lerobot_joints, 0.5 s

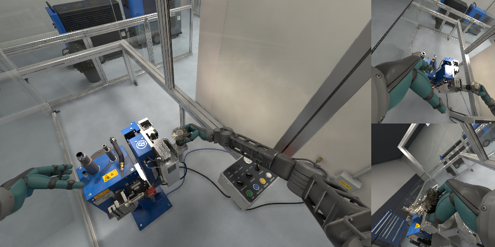R joints 22 45 -34 65 -28 36 153, 622 -301 150, 21 95 -23, 98 -21 0, 22, tips 15 19 125, 19 67 125, 6 45 63, -10 43 56. L joints 42 33 -28 113 58 -87 87, 544 92 390, -9 -76 -64, -88 -25 41, 96, tips 15 12 123, 21 -106 124, 4 -106 125, -13 -107 122. Torso joints 560. Base. Head -36 50. Camera 222 -45 820, 52 -38 -77, -59 -81 0
{"right_j1.pos": 21.7, "right_j2.pos": 44.8, "right_j3.pos": -34.3, "right_j4.pos": 64.8, "right_j5.pos": -27.9, "right_j6.pos": 36.0, "right_j7.pos": 152.9, "right_grip.pos": 23, "right_thumb_x.pos": 14.9, "right_thumb_y.pos": 19.1, "right_thumb_z.pos": 124.7, "right_index_x.pos": 19.0, "right_index_y.pos": 67.3, "right_index_z.pos": 125.3, "right_middle_x.pos": 6.2, "right_middle_y.pos": 44.8, "right_middle_z.pos": 63.1, "right_ring_x.pos": -10.0, "right_ring_y.pos": 43.3, "right_ring_z.pos": 55.6, "left_j1.pos": 42.3, "left_j2.pos": 33.5, "left_j3.pos": -28.1, "left_j4.pos": 113.3, "left_j5.pos": 57.8, "left_j6.pos": -87.5, "left_j7.pos": 86.6, "left_grip.pos": 100, "left_thumb_x.pos": 15.0, "left_thumb_y.pos": 11.9, "left_thumb_z.pos": 123.1, "left_index_x.pos": 21.1, "left_index_y.pos": -105.6, "left_index_z.pos": 124.2, "left_middle_x.pos": 4.0, "left_middle_y.pos": -106.2, "left_middle_z.pos": 125.3, "left_ring_x.pos": -12.6, "left_ring_y.pos": -106.9, "left_ring_z.pos": 121.5, "t1.pos": 559.7, "forward.pos": 0.0, "left.pos": 0.0, "turn_left.pos": 0.0, "pan.pos": -36.3, "tilt.pos": 49.9}

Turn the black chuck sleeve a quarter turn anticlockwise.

{"right_j1.pos": 21.9, "right_j2.pos": 45.1, "right_j3.pos": -34.2, "right_j4.pos": 64.5, "right_j5.pos": -27.9, "right_j6.pos": 36.1, "right_j7.pos": 153.2, "right_grip.pos": 37, "right_thumb_x.pos": 16.4, "right_thumb_y.pos": 11.1, "right_thumb_z.pos": 123.8, "right_index_x.pos": 18.2, "right_index_y.pos": 79.1, "right_index_z.pos": 126.0, "right_middle_x.pos": 6.2, "right_middle_y.pos": 44.6, "right_middle_z.pos": 69.9, "right_ring_x.pos": -10.0, "right_ring_y.pos": 41.8, "right_ring_z.pos": 60.6, "left_j1.pos": 42.4, "left_j2.pos": 33.5, "left_j3.pos": -28.1, "left_j4.pos": 113.3, "left_j5.pos": 57.8, "left_j6.pos": -87.5, "left_j7.pos": 86.6, "left_grip.pos": 100, "left_thumb_x.pos": 15.0, "left_thumb_y.pos": 11.9, "left_thumb_z.pos": 123.1, "left_index_x.pos": 21.1, "left_index_y.pos": -105.6, "left_index_z.pos": 124.2, "left_middle_x.pos": 4.0, "left_middle_y.pos": -106.2, "left_middle_z.pos": 125.3, "left_ring_x.pos": -12.6, "left_ring_y.pos": -106.9, "left_ring_z.pos": 121.5, "t1.pos": 559.7, "forward.pos": 0.0, "left.pos": 0.0, "turn_left.pos": 0.0, "pan.pos": -36.3, "tilt.pos": 49.9}
